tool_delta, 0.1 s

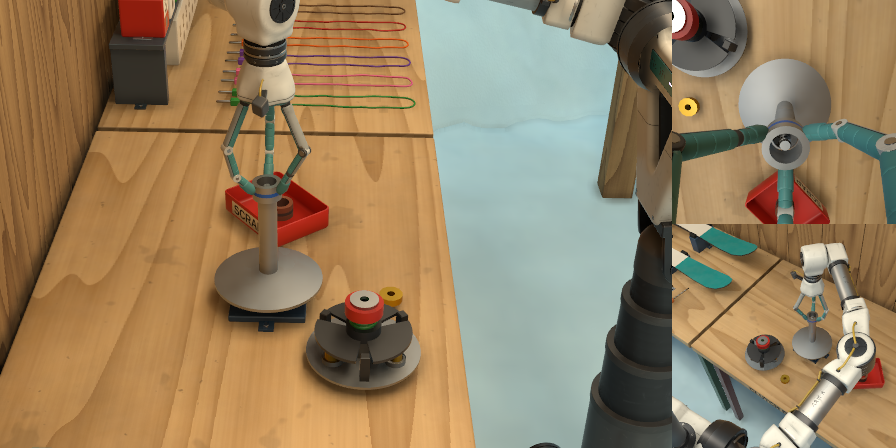R -85 865 1427, 0 100 0, -85 0 53, 36, tips 0 -22 198, 21 14 199, -21 14 199. Camera 1082, 1 55 84, 100 -2 0

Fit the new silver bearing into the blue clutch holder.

R500500512500500500501t500534488i452472474m549473474
